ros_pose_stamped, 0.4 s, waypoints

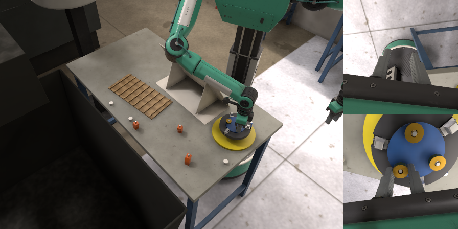R 458 139 954, 0 1 -100, -100 -9 0, 25. L 270 517 1006, 0 0 -100, 75 -66 0, 35. Base. Camera 1337 211 2023, -58 -29 -76, -44 90 -1
right_pose: {position: {x: 0.4582, y: 0.1387, z: 0.9540}, orientation: {x: -0.740, y: 0.673, z: 0.003, w: 0.000}}
right_gripper: {position: 0.0252}
left_pose: {position: {x: 0.2703, y: 0.5172, z: 1.0060}, orientation: {x: -0.910, y: -0.414, z: 0.001, w: 0.000}}
left_gripper: {position: 0.0355}
base: {forward: 0.0000, left: 0.0000, turn_left: 0.000}

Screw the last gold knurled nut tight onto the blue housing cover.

right_pose: {position: {x: 0.4587, y: 0.1369, z: 0.9550}, orientation: {x: -0.367, y: 0.930, z: -0.002, w: -0.002}}
right_gripper: {position: 0.0000}
left_pose: {position: {x: 0.2700, y: 0.5165, z: 1.0064}, orientation: {x: -0.910, y: -0.414, z: 0.000, w: 0.001}}
base: {forward: 0.0000, left: -0.0002, turn_left: 0.000}
